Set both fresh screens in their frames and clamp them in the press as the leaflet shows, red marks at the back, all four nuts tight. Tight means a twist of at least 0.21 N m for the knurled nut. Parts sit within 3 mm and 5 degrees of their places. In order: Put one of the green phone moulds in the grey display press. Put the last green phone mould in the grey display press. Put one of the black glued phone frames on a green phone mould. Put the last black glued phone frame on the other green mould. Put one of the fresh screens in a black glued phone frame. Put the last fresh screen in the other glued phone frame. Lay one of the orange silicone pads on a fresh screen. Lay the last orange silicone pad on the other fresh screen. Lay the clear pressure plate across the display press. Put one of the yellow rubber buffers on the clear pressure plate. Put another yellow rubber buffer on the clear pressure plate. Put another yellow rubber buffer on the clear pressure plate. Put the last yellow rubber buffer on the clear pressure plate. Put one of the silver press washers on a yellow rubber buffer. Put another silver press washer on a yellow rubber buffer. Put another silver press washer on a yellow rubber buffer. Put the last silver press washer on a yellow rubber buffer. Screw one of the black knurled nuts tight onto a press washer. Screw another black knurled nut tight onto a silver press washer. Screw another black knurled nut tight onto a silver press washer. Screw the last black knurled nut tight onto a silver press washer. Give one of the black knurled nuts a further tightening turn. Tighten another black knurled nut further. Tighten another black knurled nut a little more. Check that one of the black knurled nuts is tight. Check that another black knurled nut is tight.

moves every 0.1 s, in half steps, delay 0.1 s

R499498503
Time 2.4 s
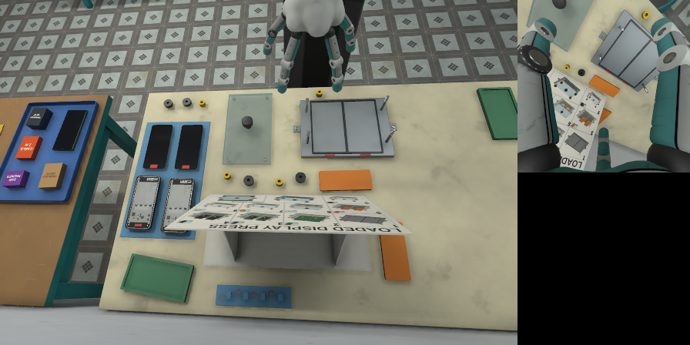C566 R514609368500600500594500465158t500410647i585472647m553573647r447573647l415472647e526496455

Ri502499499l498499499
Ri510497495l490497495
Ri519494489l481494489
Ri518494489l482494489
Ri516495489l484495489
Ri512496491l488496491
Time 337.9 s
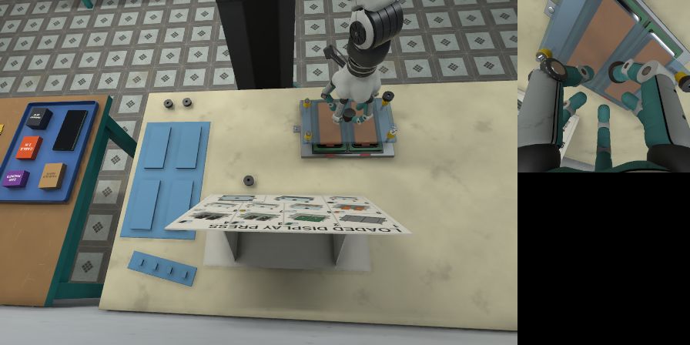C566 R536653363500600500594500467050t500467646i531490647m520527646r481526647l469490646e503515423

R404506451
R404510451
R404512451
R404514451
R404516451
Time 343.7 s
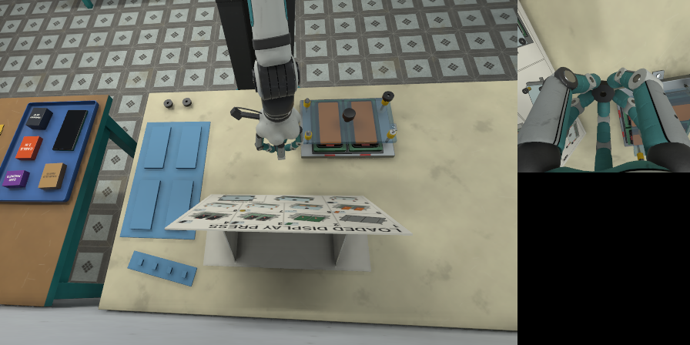C566 R499658346500600500589500545023t500480646i520494646m511515646r488516646l481494647e488519414

R538484529502462499500
R537484528500462500500
R537488528500464500500t500508496i488502494m495494496l512501494
R537492528499464498500
R535498527501466497500
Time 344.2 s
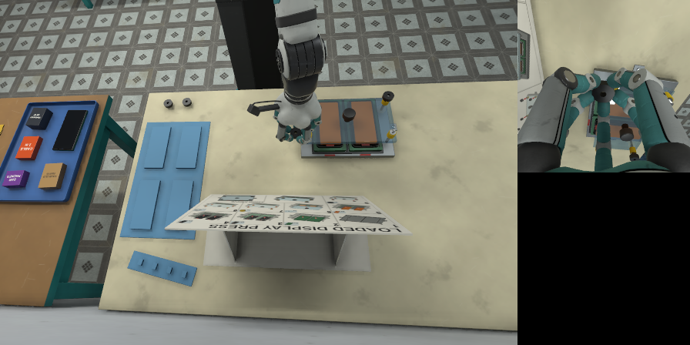C566 R510654353500600500568501573023t500480646i520494646m511515646r488516646l481494647e493515420

R528502523502470499500
R521508518500478500500
R514516513500484500500
R509516509
R502508504499496498500
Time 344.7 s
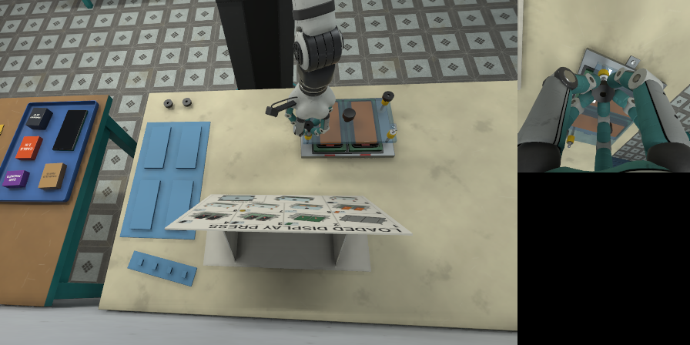C566 R517657358500600500550500587023t500480646i520494646m511515646r488516646l481494647e496516420

hold
hold
hold
R499504503499500498500
R499512503496500497500
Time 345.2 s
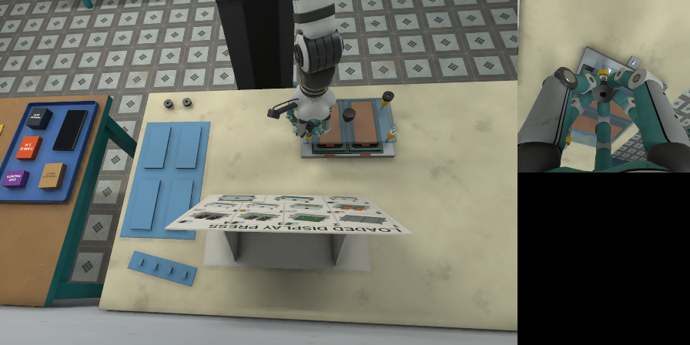C566 R517658358501600500549500587023t500480646i520494646m511515646r488516646l481494647e496516419

R497514504
R497512504
R498510501
R498508501
R498508501m495495497l513500494
